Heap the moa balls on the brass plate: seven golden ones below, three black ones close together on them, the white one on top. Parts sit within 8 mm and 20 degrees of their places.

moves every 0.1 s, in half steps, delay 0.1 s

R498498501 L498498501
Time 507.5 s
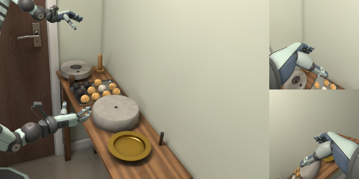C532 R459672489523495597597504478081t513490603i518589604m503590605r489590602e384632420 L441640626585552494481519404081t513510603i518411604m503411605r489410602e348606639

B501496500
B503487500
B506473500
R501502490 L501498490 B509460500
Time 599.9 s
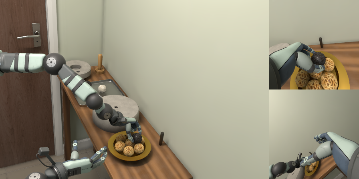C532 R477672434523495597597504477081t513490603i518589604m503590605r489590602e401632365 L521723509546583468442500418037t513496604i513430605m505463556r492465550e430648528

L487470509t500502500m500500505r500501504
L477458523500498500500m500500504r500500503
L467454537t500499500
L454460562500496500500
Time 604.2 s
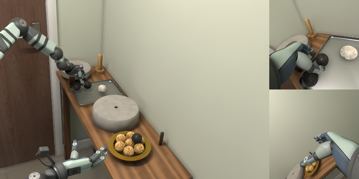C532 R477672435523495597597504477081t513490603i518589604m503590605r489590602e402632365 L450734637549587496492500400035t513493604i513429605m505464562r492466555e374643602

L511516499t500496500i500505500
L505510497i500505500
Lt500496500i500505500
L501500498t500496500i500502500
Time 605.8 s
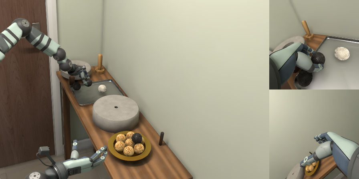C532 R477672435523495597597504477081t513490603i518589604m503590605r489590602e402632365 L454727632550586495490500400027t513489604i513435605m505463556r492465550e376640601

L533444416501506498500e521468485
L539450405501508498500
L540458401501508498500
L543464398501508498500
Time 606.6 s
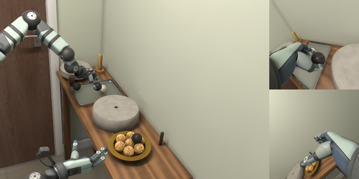C532 R477672435523495597597504477081t513490603i518589604m503590605r489590602e402632365 L471712591551586489480500402027t513488604i513435605m505463556r492465550e395625587

L543480396501510498500
L543484396501510498500
L543486396499510498500
L543488396499510498500e553502434
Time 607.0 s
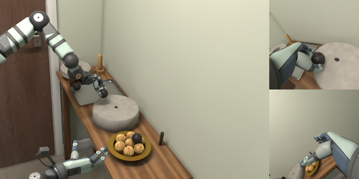C532 R477672435523495597597504477081t513490603i518589604m503590605r489590602e401632365 L480708569551585486473500404027t513488604i513435605m505463556r492465550e407622573

L543490396499510498500
L543494398499510498500
L543496398499510498500
L543498396501508498500
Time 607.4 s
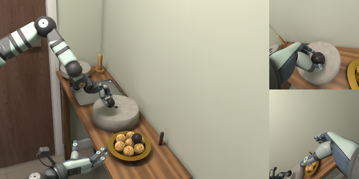C532 R477672435523495597597504477081t513490603i518589604m503590605r489590602e401632365 L490707547551584482466500406027t513488604i513435605m505463556r492465550e417623558

L543500396501508498500t501494500m500499499
L541504397499508498500
L542508400499508498500
L542514401499506498500
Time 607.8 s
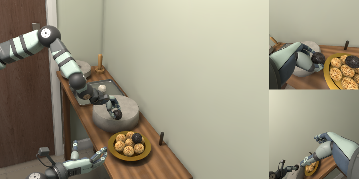C532 R477672434523495597597504477081t513490603i518589604m503590605r489590602e401632365 L500708525551583479461501408028t513489604i513435605m505463556r492465550e424627540

L539518405499506498500
L532524420
L526526437500504500500
L516524457
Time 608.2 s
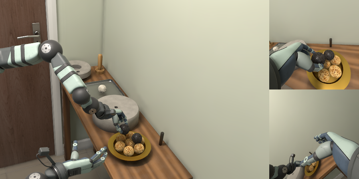C532 R477672434523495597597504477081t513490603i518589604m503590605r489590602e401632365 L508714505550583477457501410028t513489605i513435605m505462555r492465550e428636525

L509520475
L503512490
hold
hold
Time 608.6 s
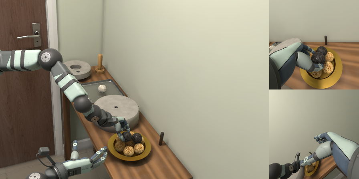C532 R477672434523495597597504478081t513490603i518589604m503590605r489590602e401632365 L509717503550583477457501410028t513489605i513435605m505462555r492465550e428640521

hold
hold
hold
L498498506
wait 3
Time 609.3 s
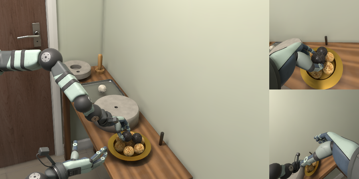C532 R477672434523495597597504477081t513490603i518589604m503590605r489590602e401632365 L509716504551583477457501410028t513489605i513435605m505462555r492465550e428640521

L499510504
L502520507
L502522507498498499500
L499518504
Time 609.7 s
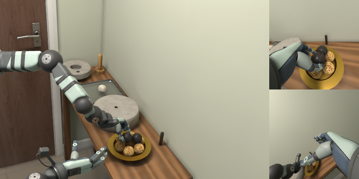C532 R477672434523495597597504477081t513490603i518589604m503590605r489590602e401632365 L510720504551583477458500409028t513489605i513435605m505462555r492465550e429643521

L498512501
L498504501
hold
L497500503
hold
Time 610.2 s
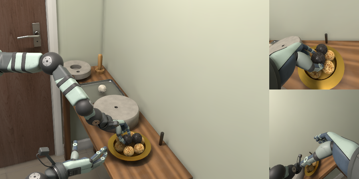C532 R477672434523495597597504477081t513490603i518589604m503590605r489590602e401632365 L510722504551583476458500409028t513489605i513435605m505462555r492465550e429644521

hold
L498500501t501495500i500505500
Lt500498500i500502500
L498502501t500501500i500499500
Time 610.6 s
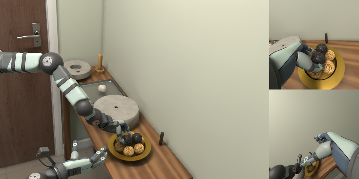C532 R477672434523495597597504477081t513490603i518589604m503590605r489590602e401632365 L510722504551583476458500409028t513489605i513434606m505462555r492465550e429644521

hold
L498502501t500501500i500499500
Lt500501500i500499500
L497498503t500503500i500497500
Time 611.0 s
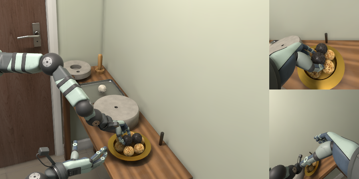C532 R477672434523495597597504477081t513490603i518589604m503590605r489590602e401632365 L510723504551583476458500409031t513491605i513433605m505462555r492465550e429645521

L495494503t500507500i500493500m500500502r500500502
L491484504t500508500i500492500m500501504r500501503
L485474508t500505500m500500505r500501504
L476464520m500501504r500501503
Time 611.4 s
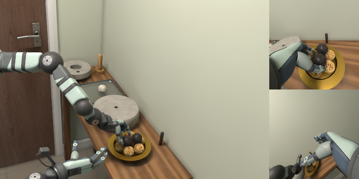C532 R477672434523495597597504478081t513490603i518589604m503590605r489590602e401632365 L508720505551583477458500409041t513498605i513425606m505463559r492466553e429642522

L466462534501496498500m500500503r500500502
L453470558501490498500t500499500
L441480577500484500500r500500501
L436488588500478500500m500500501
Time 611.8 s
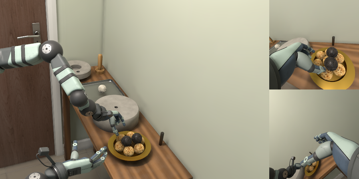C532 R477672434523495597597504478081t513490603i518589604m503590605r489590602e401632365 L499714516553583480464501407041t513498605i513425605m505463562r492466555e427633532

L436494590500474500500
L436498590500472500500e489480539
L436500590500470500500e487474523
L435502592501468498500e487472511
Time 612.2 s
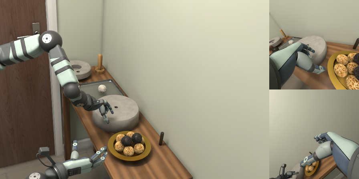C532 R477672434523495597597504478081t513490603i518589604m503590605r489590602e401632365 L486713535556582491483500401041t513497605i513425605m505463562r492466555e424627540

L435504592501466498500e486474505
L437504593500464500500e489482509
L438506591500462500500e491486510
L437508593500462500500e493492517
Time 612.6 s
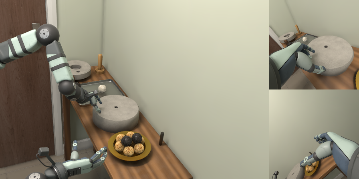C532 R477672434523495597597504477081t513490603i518589604m503590605r489590602e401632365 L473714555557582506509501400041t513497605i513425605m505463562r492466555e421623542

L437508593501462498500
L439508593501462498500
L439510593500462500500e495502528
L441512594500462500500e493500527
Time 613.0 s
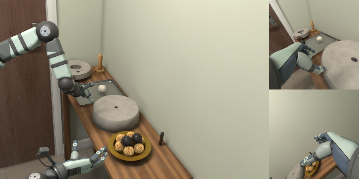C532 R477672435523495597597504478081t513490603i518589604m503590605r489590602e402632365 L461716575554581521536501407041t513497605i513425605m505463562r492466555e420622549

L442510592501464498500
L441512594501466498500
L441514594500466500500
L442518596500468500500
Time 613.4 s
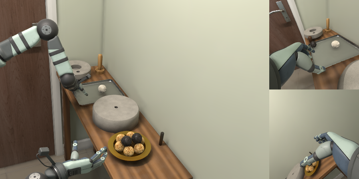C532 R477672434523495597597504477081t513490603i518589604m503590605r489590602e401632365 L448719595548581534558500419041t513497605i513425605m505463562r492466555e417624559

L445518595500472500500
L445520593500474500500
L451520588501478498500
L458522578501482498500
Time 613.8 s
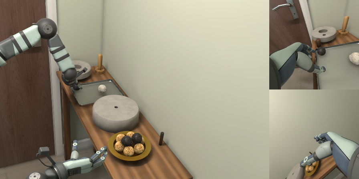C532 R477672435523495597597504477081t513490603i518589604m503590605r489590602e401632365 L438723614541581543573500431041t513497605i513425605m505463562r492466555e413628570

L468522564500488500500
L480520542500494500500
L491516526
L496510514
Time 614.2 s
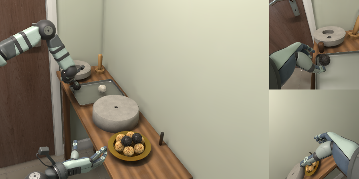C532 R477672435523495597597504477081t513490603i518589604m503590605r489590602e401632365 L433728624538581545576500435041t513497605i513425605m505463562r492466555e411632575

hold
hold
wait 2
L499498498
L499500496
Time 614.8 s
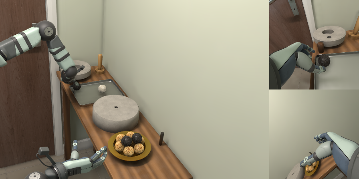C532 R477672435523495597597504477081t513490603i518589604m503590605r489590602e401632365 L433728625538581545576500435041t513497605i513425605m505463562r492466555e411632575

hold
L499500498
hold
hold
L503516513500498500500i500501500
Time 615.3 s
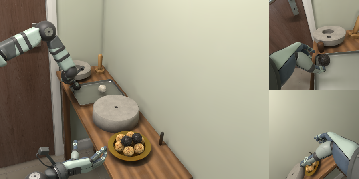C532 R477672435523495597597504477081t513490603i518589604m503590605r489590602e401632365 L433728624538581545576500435041t513497605i513425605m505463562r492466555e411633575

L508532523t500496500i500504500
L510536524
L510528517i500504500
L506518510t500497500i500504500
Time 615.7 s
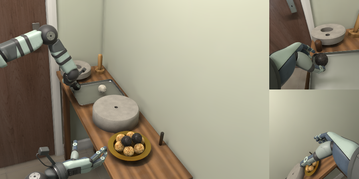C532 R477672435523495597597504477081t513490603i518589604m503590605r489590602e401632365 L435734628538581546577500436036t513494605i513428605m505463562r492466555e414639575

L503510505t500497500i500504500
Lt500497500i500505500
Lt500497500i500505500
L498500501t500496500i500505500
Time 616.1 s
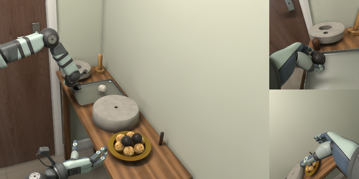C532 R477672435523495597597504477081t513490603i518589604m503590605r489590602e401632365 L436736629538581545577500436030t513491605i513434606m505463562r492466555e414641575

Lt500500499i500501500
Lt500495500i500504500m500500499r500500499
Li500505499m500500497r500500497
Lt500493500i500507499
Lt500493499m500500497
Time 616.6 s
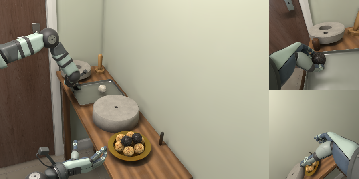C532 R477672435523495597597504477081t513490603i518589604m503590605r489590602e401632365 L436736629538581545577500436029t513490605i512435605m505463560r492466553e414641576

Lm500500497r500500498
Lr500500498
Lm500500497
hold
Lr500499499
hold
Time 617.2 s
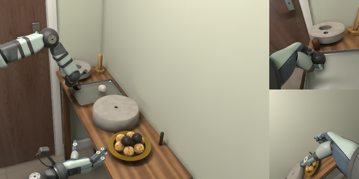C532 R477672435523495597597504477081t513490603i518589604m503590605r489590602e401632365 L436737630538581545577500436028t513490604i512435605m505463556r492465550e414641576

hold
L501484498
L505466491500502500500
L513448475500508500500
L524440459500514500500
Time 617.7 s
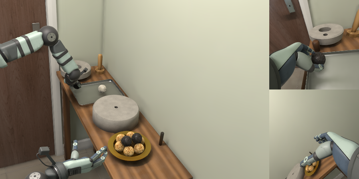C532 R477672435523495597597504477081t513490603i518589604m503590605r489590602e401632365 L438731627539581544575500434028t513490604i512435605m505463556r492465550e413636575

L538440438500522500500
L548444422500530500500
L555452413500536500500
L557460412500538500500
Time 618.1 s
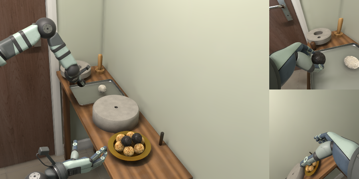C532 R477672435523495597597504477081t513490603i518589604m503590605r489590602e401632365 L447719612547581536561500420028t513490604i512435605m505463556r492465550e413625567

L555468413500538500500
L554472417500540500500
L551476421500540500500
L550480423498540499500
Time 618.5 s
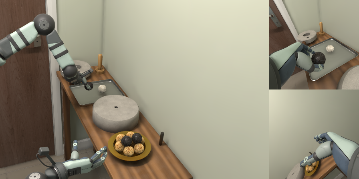C532 R477672435523495597597504477081t513490603i518589604m503590605r489590602e401632365 L461713592555581519532500405028t513490604i512435605m505463556r492465550e414618559

L550484424500540500500e499486481
L549486426500540500500
L549488426500540500500
L551488427498540499500
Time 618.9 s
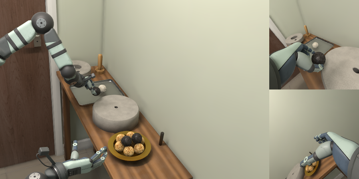C532 R477672435523495597597504477081t513490603i518589604m503590605r489590602e401632365 L470711577558581504507500400028t513490604i512435605m505463556r492465550e414616555

L551490427498540499500
L552490425500542500500
L552492425500542500500
L552494423498540499500
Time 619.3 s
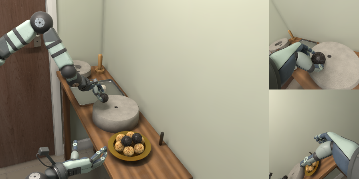C532 R477672434523495597597504477081t513490603i518589604m503590605r489590602e401632365 L482709561557581487478500403028t513490604i512435605m505463556r492465550e414614551

L555498420498540499500
L558500416501540498500t499494500i501506500
L561502413501538498500
L562504409500538500500
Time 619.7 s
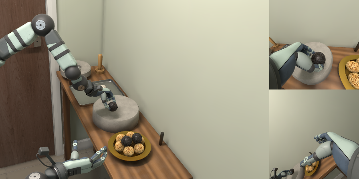C532 R477672434523495597597504477081t513490603i518589604m503590605r489590602e401632365 L494709542551581471451500413028t512490604i512435606m505463556r492465550e417617547

L562508409498534499500
L560514411498532499500
L550520424500524500500
L539522440500518500500
